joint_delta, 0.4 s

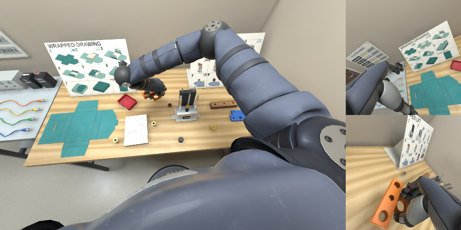R joints 90 10 -112 86 -104 104 -22, 523 -93 135, 3 -3 -100, 17 -99 4, 37, tips 14 15 125, 21 67 126, 3 67 126, -10 40 66, -21 39 59. L joints 92 66 -53 107 78 -98 36, 508 342 458, 0 0 -100, -100 0 0, 96, tips 15 12 123, 23 -106 124, 6 -106 125, -10 -40 66, -21 -39 59. Torso joints 749. Base. Head -21 61. Camera 112 -24 643, 46 -18 -87, -36 -93 0

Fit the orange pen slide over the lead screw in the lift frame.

R695543449627701499591485t501526495i500490497m501492498r499500500l500500500 L501499500501500498501500t500500500i499500500m500500500r500500500l501500501 B500500500 E500500
